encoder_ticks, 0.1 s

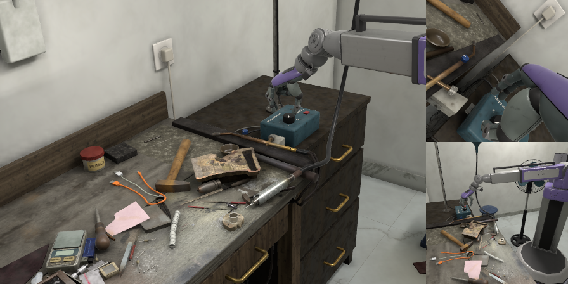R joints 67 82 196 20 -50 -41, 402 -682 85, -4 -6 -100, 81 -58 0, 45, tips 15 17 122, 24 77 123, 7 78 123, -9 31 79, -18 32 70. Torso joints 678. Camera 702 592 669, -6 -88 -46, -99 11 -7
2810,2984,196,2278,1483,1578,45,15,17,122,24,77,123,7,78,123,-9,31,79,-18,32,70,678

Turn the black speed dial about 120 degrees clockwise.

2834,2985,219,2273,1483,1570,46,15,17,122,24,77,123,7,78,123,-9,31,77,-18,32,70,678
